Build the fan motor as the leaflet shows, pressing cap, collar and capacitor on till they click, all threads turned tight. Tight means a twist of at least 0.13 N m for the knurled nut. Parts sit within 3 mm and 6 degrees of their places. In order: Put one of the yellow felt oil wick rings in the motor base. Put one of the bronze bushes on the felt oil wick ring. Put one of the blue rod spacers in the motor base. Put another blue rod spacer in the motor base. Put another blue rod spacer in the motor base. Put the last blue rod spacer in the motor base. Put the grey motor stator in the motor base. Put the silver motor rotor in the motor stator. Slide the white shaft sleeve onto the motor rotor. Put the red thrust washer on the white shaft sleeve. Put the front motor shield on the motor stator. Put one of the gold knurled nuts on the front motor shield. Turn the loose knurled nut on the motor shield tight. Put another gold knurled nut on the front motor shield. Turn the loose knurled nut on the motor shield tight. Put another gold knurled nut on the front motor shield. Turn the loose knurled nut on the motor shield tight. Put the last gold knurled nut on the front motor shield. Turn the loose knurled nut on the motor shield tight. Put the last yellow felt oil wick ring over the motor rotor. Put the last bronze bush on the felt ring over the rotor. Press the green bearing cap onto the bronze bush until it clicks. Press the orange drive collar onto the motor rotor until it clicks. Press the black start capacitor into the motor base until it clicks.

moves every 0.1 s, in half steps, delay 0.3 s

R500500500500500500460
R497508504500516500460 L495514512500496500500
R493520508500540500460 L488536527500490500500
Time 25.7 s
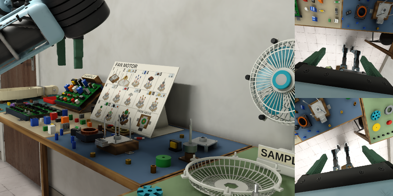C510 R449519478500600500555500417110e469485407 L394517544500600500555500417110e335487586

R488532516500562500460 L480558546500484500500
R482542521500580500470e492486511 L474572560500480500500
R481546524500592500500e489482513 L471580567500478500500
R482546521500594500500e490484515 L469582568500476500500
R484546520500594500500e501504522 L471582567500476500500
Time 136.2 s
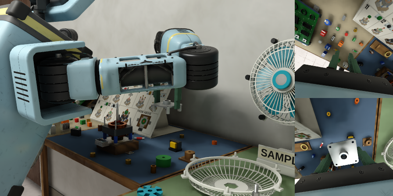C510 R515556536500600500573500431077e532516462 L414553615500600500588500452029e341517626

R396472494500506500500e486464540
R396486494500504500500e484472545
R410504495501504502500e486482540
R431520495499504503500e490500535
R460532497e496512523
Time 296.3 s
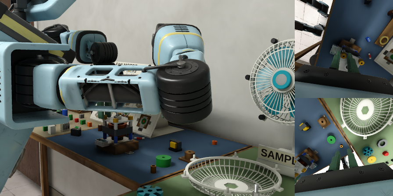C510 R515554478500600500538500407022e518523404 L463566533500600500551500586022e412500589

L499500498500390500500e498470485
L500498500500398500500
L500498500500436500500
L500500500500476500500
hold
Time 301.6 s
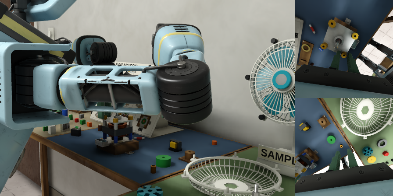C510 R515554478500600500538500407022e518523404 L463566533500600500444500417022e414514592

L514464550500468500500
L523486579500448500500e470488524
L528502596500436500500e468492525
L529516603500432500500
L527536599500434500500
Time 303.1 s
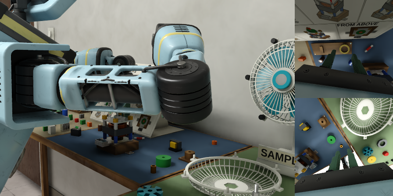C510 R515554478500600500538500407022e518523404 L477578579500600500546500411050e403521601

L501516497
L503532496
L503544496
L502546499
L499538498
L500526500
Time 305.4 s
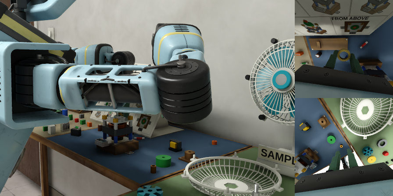C510 R515553478500600500538500407022e518523404 L477572572500600500549500413038e405518600

L496428418500486500500
L496434418498486501500
L495458413498486501500e529466461
L496482415500486500500e529474461
L496502436500490500500e521488472
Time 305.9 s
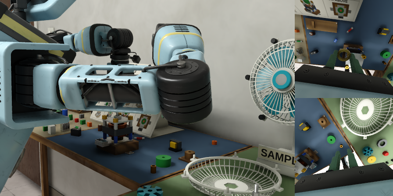C510 R515554478500600500538500407022e518523404 L475552550500600501559500420038e411507593

L498514460498494501500
L499536482
L500554496
L500556500
L500546500
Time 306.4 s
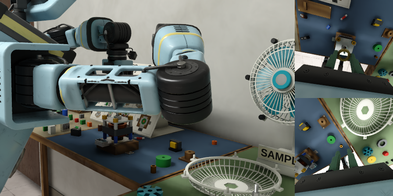C510 R515554477500600500538500407022e518523404 L474550533500600500567500426038e417501584

L500526500
hold
hold
hold
hold
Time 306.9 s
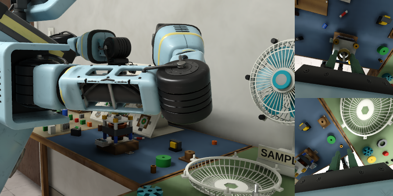C510 R515554478500600500538500407022e518523404 L474562533500600500567500426038e419508585

L501502502
L503504501
L503504501496498505500
L503504501490498510500
L501504502487500514500
L501506502489502513500
L500506500493500508500
L500506500
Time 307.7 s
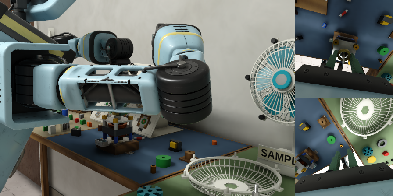C510 R515554477500600500538500407022e518523404 L475562533496600496567500426038e419510585

L498504497
L495504496
L496504497506500494500
L499504498511500487500
L500504500513500486500
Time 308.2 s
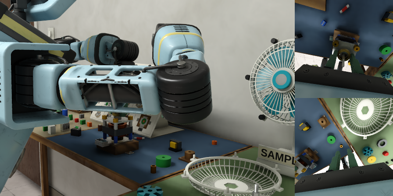C510 R515554478500600500538500407022e518523404 L475564533490599491567500426038e420512585

L501506502511500487500
hold
hold
hold
hold
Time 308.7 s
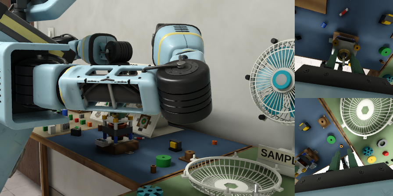C510 R515554477500600500538500407022e518523404 L474565533499600499567500426038e419510585

hold
L501500502
L502500503
hold
hold
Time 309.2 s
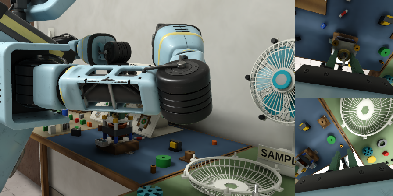C510 R515554477500600500538500407022e518523404 L475565533500600500567500426038e419510586

L498500501
hold
L498502501
L498506501
L499512503
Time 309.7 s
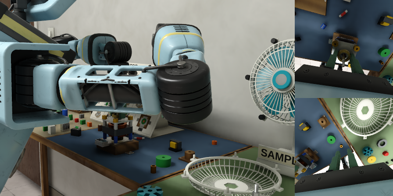C510 R515554477500600500538500407022e518523404 L475565533500600500567500426038e419510586

hold
L499504503
hold
hold
hold
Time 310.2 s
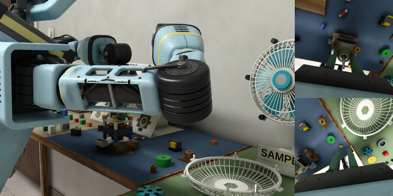C510 R515554477500600500538500407022e518523404 L475566533500600499567500426038e419511586

L498500501503500501509
hold
hold
hold
hold
hold
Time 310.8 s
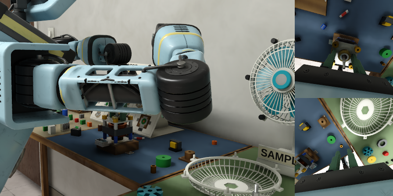C510 R515554478500600500538500407022e518523404 L475567533500600501567501426047e419511586

hold
R492520502500500500503 L500474500
R484542504 L500444500e495468496
R476562506500502500500 L500424500e493454492
R470574508500504500500 L498422501
R468580509500504500500 L492446507
R470574508500504500500 L484476516498498501500
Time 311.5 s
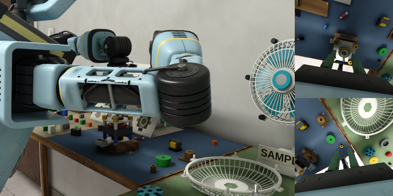C510 R513560478500600500538500407025e518524404 L475559533500600501567501426047e419507585

R476556506 L463492536498494501500
R485536506500502500500 L442498557500492500500
R493518504 L429502569500490500500
L425506571500488500500e418500562
L423506572500490500500
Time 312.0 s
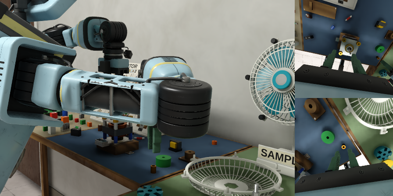C510 R505578480500600500535500406025e518530404 L469549539500600500569500428047e414501588

L423506572500490500500
L423506572501488502500
L423506572501488502500
L425506571500490500500e401514532
L424506574500490500500e396510523
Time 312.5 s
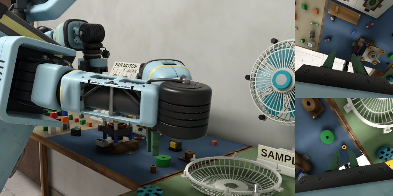C510 R505579480500600500534500406025e518531404 L448550558501600500576500435047e391503605

L424506574501490502500
L423506572499490503500
L423504572500490500500
L423506572501488502500
L423506572501488502500e400518489
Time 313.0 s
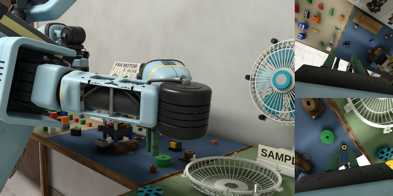C510 R505579480500600500534500406025e518531404 L427552578500600500582500443047e363507613

L428506568501490502500
L442504553500492500500
L462502535
L483500519501498502500
hold
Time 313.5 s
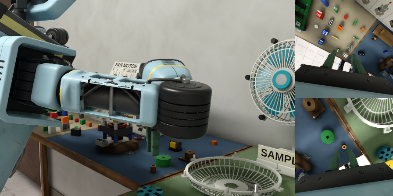C510 R505579480500600500534500406025e518531404 L407554597500600500588500452047e336514611

L500500500
hold
hold
hold
hold
L502500499
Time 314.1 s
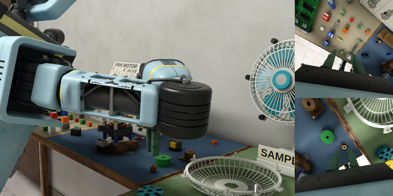C510 R505579480500600500534500406025e518531404 L404554600500600500588500453047e330515610

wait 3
R503526498
R505550497
R503554498
R502540499
R500522500
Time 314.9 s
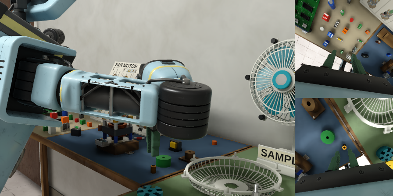C510 R505581480500600500534500406025e517532404 L404554600500600500588500453047e330515610

hold
hold
R500500500500500500475
hold
hold
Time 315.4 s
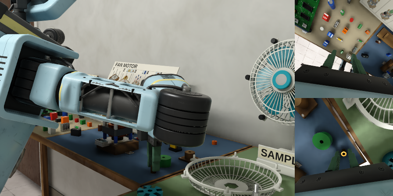C510 R505590480500600500534500406025e517535404 L404554600500600500588500453047e330515610

hold
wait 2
R500470500e502484499
R499440503e505476504
R493422513e511474519
R483418528
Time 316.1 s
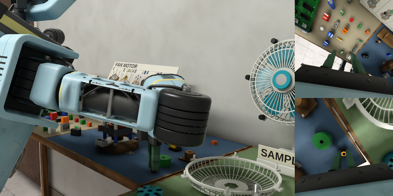C510 R505590480500600500534500406015e517535404 L404554600500600500588500453047e330515610

R470426553
R457440572
R452448582
R453450583e518474611
R453448583e508448605
